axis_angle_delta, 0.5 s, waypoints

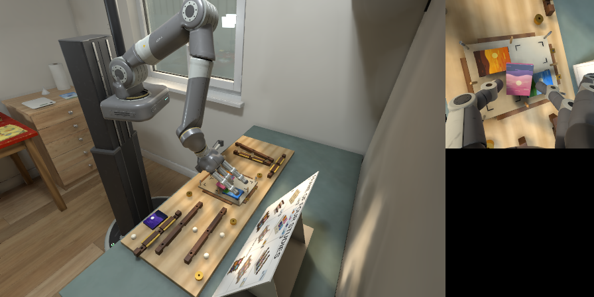R 482 -117 73, 41 22 -89, 77 -61 20, 66, tips 0 -46 176, 30 122 159, 0 43 178, -30 124 157. Base. Camera 622 -885 729, -15 83 -54, 98 19 1

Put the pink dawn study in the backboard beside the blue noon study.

position: 0.6 0.4 -1.3; rotation: -0.64 -0.65 -0.42 0.2; gripper: 6.7; thumb: 0.0 0.0 0.0; index: 0.0 0.3 -0.3; middle: 0.0 0.1 0.0; ring: 0.0 0.1 -0.1
base: 0.0 0.0 0.0
